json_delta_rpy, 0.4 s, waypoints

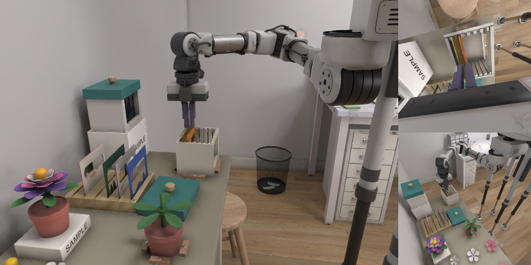R 639 -51 141, -1 1 -100, -99 -11 1, 6. Base. Camera 370 741 433, 27 -89 -36, -96 -28 -3

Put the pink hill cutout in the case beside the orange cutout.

{"arm": {"position": {"x": 85.2, "y": 134.8, "z": 4.0}, "rotation": {"roll": -0.1, "pitch": 0.0, "yaw": 0.0}, "grip": 0.18}, "base": {"forward": 0.1, "left": 0.0, "turn_left": 0.0}}
